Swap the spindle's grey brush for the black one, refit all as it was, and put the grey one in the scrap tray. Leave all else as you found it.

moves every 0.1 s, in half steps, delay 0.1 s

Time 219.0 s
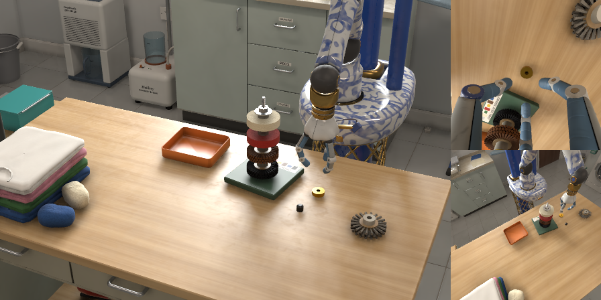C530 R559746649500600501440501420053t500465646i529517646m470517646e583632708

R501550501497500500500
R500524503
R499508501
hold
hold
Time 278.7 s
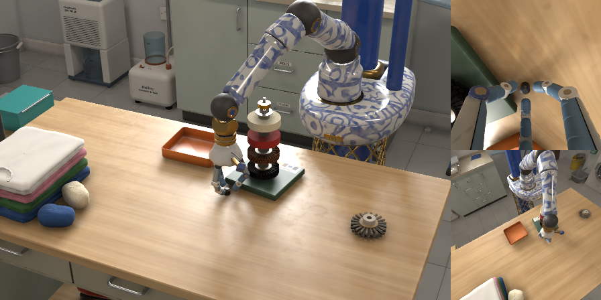C530 R495765652500600500400500507029t500476646i518511645m481511645e549658694

R500502500t500505500i496498500m504498500
Rt500505500i496498500m504498500
Rt500505500i496498500m504498500
Rt500505500i496498500m504498500
Rt500505500i496497500m504498500
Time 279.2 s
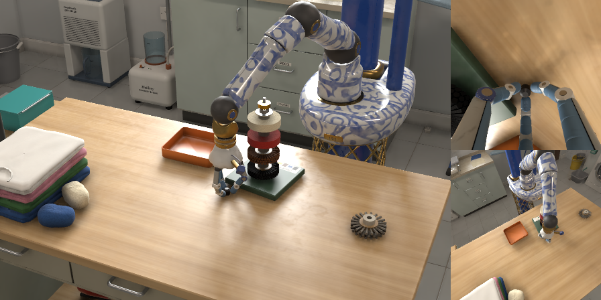C530 R495766652500600500400500507019t500483647i515509647m484509646e548658694

Rt500501500i499499500m501499500
Rt500504498i495497497m505497497
Rt500507496i491495495m509494495
Rt500509495i489494493m511493493
Ri490494494m510494495
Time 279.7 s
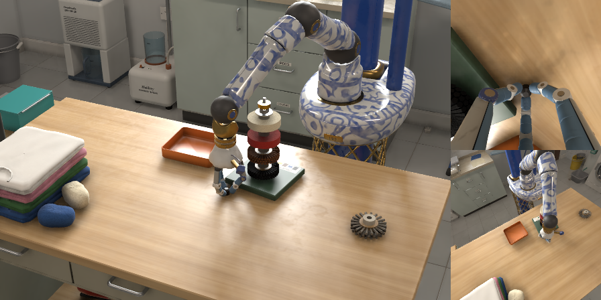C530 R495766652500600500400500507015t500485647i513508646m486508646e548658694

R500496500
R500480500
R500460500
R500436500
R500414500
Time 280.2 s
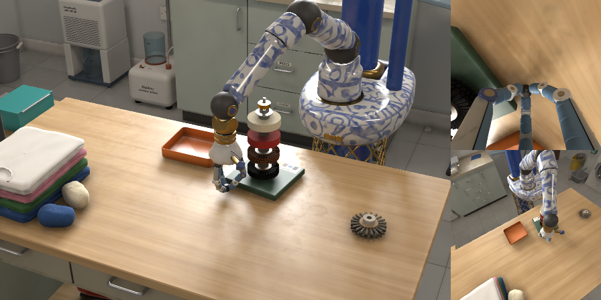C530 R495762652500600500400500506014t500485646i512508646m487508646e549656695

R500402500
R500396500
R500396500
R500396500500496500500
R500396500500484500500
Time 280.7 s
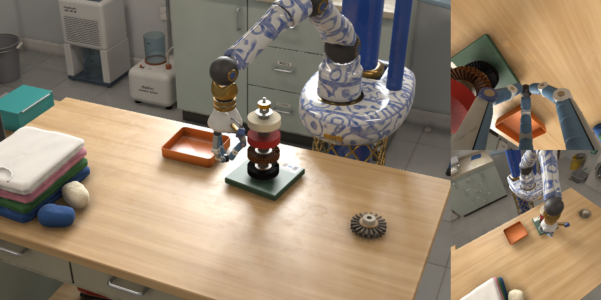C530 R495739652500600500400500507014t500485646i512508646m487508646e554646701

R500396500501474499500
R499398499501468499500
R499398499501464499500
R500400500501464499500
R506408503500464500500
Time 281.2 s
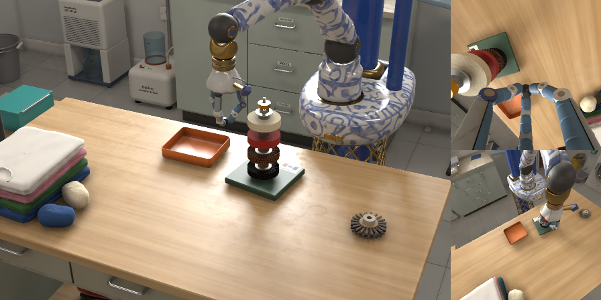C530 R495707652500600500402500482014t500485646i512508646m487508646e555640707

R517432512500464500500
R533458523501462499500
R549482531500462497500
R557498537500464500500
R559504541500464500500
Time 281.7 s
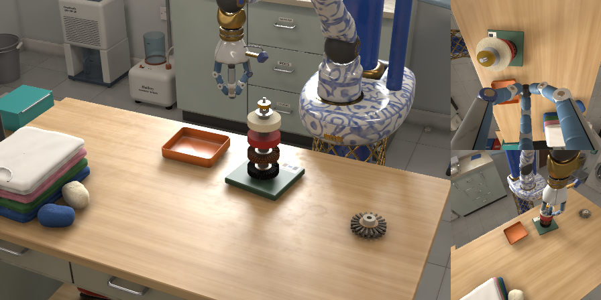C530 R502691656500600500413500450014t500485646i512508646m487508646e559634714

R560504539501464499500
R556504538501466499500
R550504535501470499500i491493495m510495494
R539502526501478499500
R525500517501484499500
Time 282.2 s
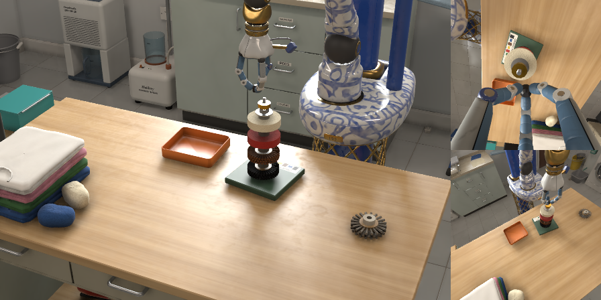C530 R517693665500600500432500427014t500485646i512508646m487508646e571624728

R513500507
hold
hold
R499500499500500500500
hold
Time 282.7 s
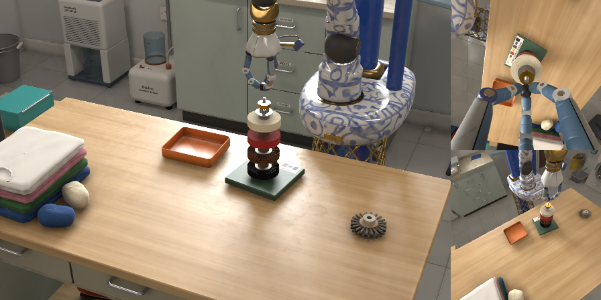C530 R521693668500600500439500421014t500485646i513507646m487508645e573623731

R501510499i490494495m509494496
R503522497
R503526497
R503524497
R501518499
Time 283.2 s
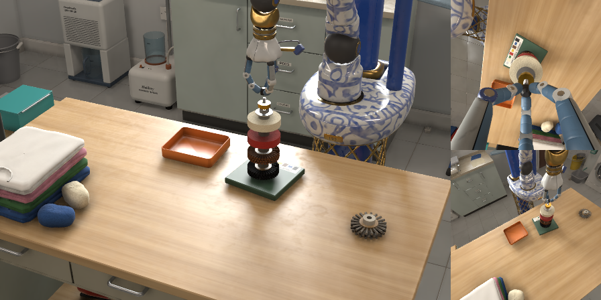C530 R522696668500600500439500420014t500485646i513507646m487508646e572623730

R501512501
R499506501
hold
R500500500
Ri489495494m508493495
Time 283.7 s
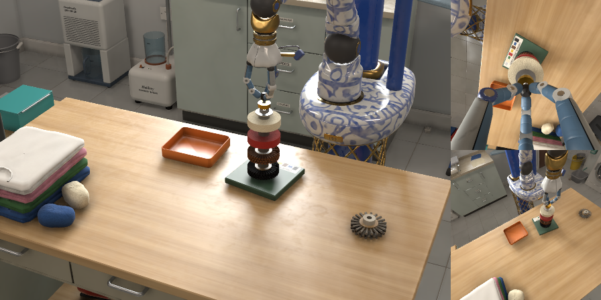C530 R522700668500600500439500420014t500485646i513507646m487508646e572623730

hold
R500504500
R500508500
Ri491494495m510494494
hold
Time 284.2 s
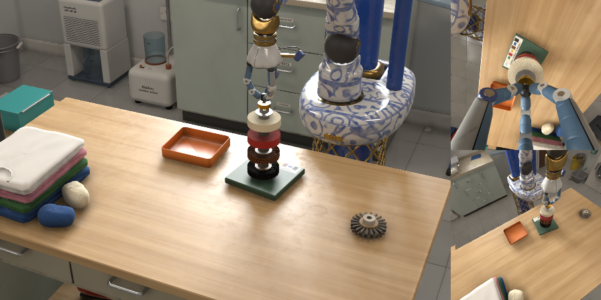C530 R522701668500600500439500420014t500485646i512508646m486507646e572623730

hold
R500504500t500516492i481488488m519489488
R500510500t500527483i469482475m531482475
R500512500t500532477i464479465m537479466
R500514500t500532477
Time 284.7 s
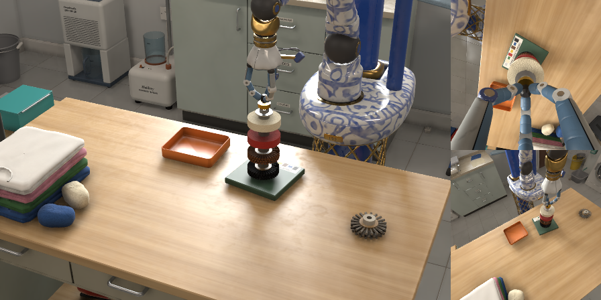C530 R522702668500600500439500421013t500486646i512507645m487507645e572623730

R499518499i464478466
R499520499
Ri464478466
R499512499
hold
